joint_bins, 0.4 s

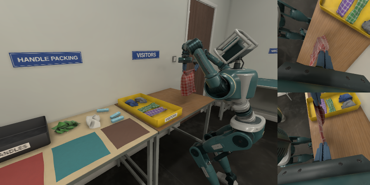R joints 104 48 -66 105 -56 85 -21, 392 -97 1111, 2 60 -80, 100 -2 1, 2. L joints 151 17 -124 87 -33 89 155, 403 80 1120, -1 1 -100, 97 24 -1, 2. Torso joints 286. Base. Camera -260 1133 1287, 76 -58 -30, -62 -79 -2

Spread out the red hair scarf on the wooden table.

130 109 117 88 115 135 104 1 104 112 125 83 120 137 104 0 129 128 128 128
